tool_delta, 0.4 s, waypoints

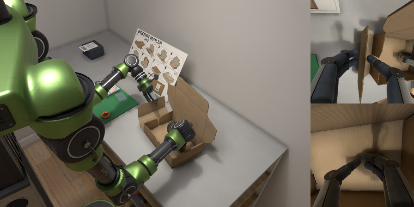R 110 1016 809, 12 97 20, 52 11 -85, 5, tips 0 -12 145, 12 11 146, -12 11 146. L -6 927 1014, 35 94 -7, 51 -25 -83, 19, tips 0 19 145, 12 -17 147, -12 -18 147. Base. Camera 1839, 0 68 73, 100 0 0

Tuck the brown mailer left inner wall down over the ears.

R497503510500500500512t500500500i500500500m500523507 L516467460493507499525t500513501i500487500m500487500 B500500500
